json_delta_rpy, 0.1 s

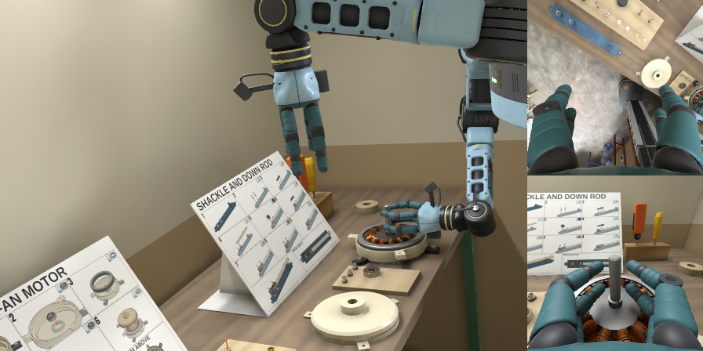R 321 -291 92, 85 -53 -3, -53 -85 0, 29, tips 18 -22 131, 19 23 131, -19 23 131, -19 -23 131. L 543 279 435, 0 0 -100, 0 -100 0, 112, tips 19 66 131, 19 -66 131, -19 -66 131, -19 66 131. Base. Camera 598 1224 677, 1 -96 -27, -99 3 -16

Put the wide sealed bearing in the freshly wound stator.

{"right": {"position": {"x": -2.0, "y": 0.7, "z": 2.0}, "rotation": {"roll": 1.4, "pitch": 2.4, "yaw": 0.0}, "grip": 0.32, "thumb": {"thumb_x": 0.0, "thumb_y": -6.2, "thumb_z": 0.0}, "index": {"index_x": 0.0, "index_y": 5.1, "index_z": -0.1}, "middle": {"middle_x": 0.0, "middle_y": 5.1, "middle_z": 0.0}, "ring": {"ring_x": 0.0, "ring_y": -4.5, "ring_z": 0.0}}}
